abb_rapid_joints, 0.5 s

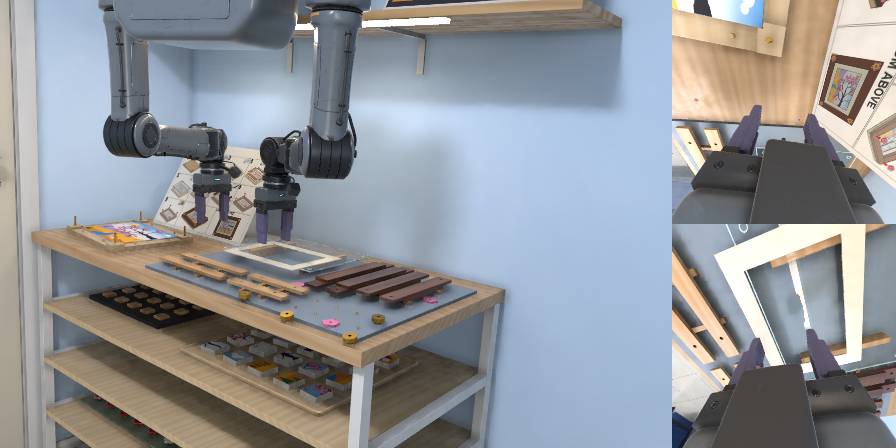R joints -1 0 -40 91 -35 -90 4, 300 29 85, 1 1 -100, 94 -33 0, 62. L joints -5 -3 7 96 17 -92 48, 391 290 85, -1 -4 -100, 94 -33 0, 62. Torso joints 619. Base. Camera -955 -770 402, 88 44 -18, 46 -89 6
T_ROB_R: MoveAbsJ [-0.6,0.4,-39.6,91.2,-35.2,-89.9,4.0], vmax, fine, tool0;
T_ROB_R: g_MoveTo 62.0;
T_ROB_L: MoveAbsJ [-5.2,-2.5,6.7,96.3,16.5,-91.7,47.5], vmax, fine, tool0;
T_ROB_L: g_MoveTo 62.0;
Set_torso [618.5];
Set_base [0.0,0.0,0.0];

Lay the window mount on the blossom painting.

T_ROB_R: MoveAbsJ [-5.1,2.6,-31.3,96.3,-39.8,-90.3,-2.2], vmax, fine, tool0;
T_ROB_L: MoveAbsJ [-7.4,-1.1,-2.3,97.7,20.7,-90.7,54.9], vmax, fine, tool0;
Set_base [0.0,-0.2,0.0];
